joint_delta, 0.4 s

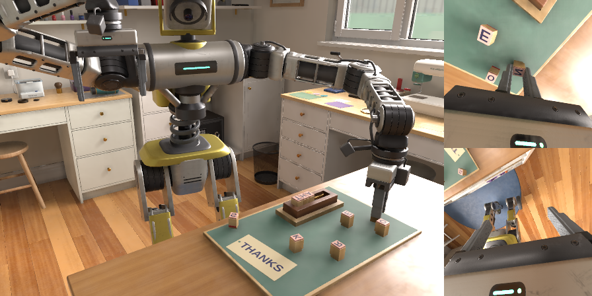R joints 132 63 -93 124 -54 107 -113, 289 -234 1162, 0 0 -100, 0 -100 0, 110. L joints 80 47 -88 79 -96 84 -116, 517 291 898, 0 0 -100, -52 85 0, 21. Torso joints 420. Base. Camera 1034 -283 1314, -87 33 -36, 36 93 -1

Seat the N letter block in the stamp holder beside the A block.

L510502504504504512501479 B500500500
